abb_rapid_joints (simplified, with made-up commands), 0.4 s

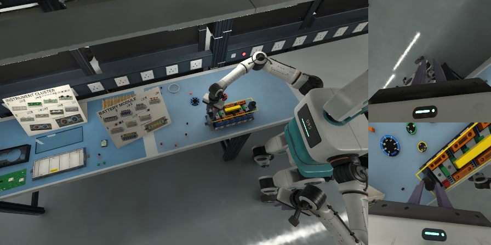R joints 99 36 -109 73 -79 79 159, 562 -259 882, 0 -1 -100, -83 56 0, 39. L joints 106 75 -74 119 110 -115 111, 334 341 1064, 0 0 -100, 88 -48 0, 22. Torso joints 335. Base. Camera 734 422 2004, 1 -48 -87, -100 3 -3
T_ROB_R: MoveAbsJ [99.2,36.3,-109.4,73.4,-79.1,79.2,158.6], v10, fine, tool0;
T_ROB_R: g_MoveTo 39.0;
T_ROB_L: MoveAbsJ [105.7,74.8,-73.9,119.4,110.5,-114.5,111.3], v10, fine, tool0;
T_ROB_L: g_MoveTo 22.4;
Set_torso [334.9];
Set_base [0.0,0.0,0.0];

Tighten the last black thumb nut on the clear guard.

T_ROB_R: MoveAbsJ [98.2,36.6,-107.9,73.7,-80.4,79.6,134.6], v20, fine, tool0;
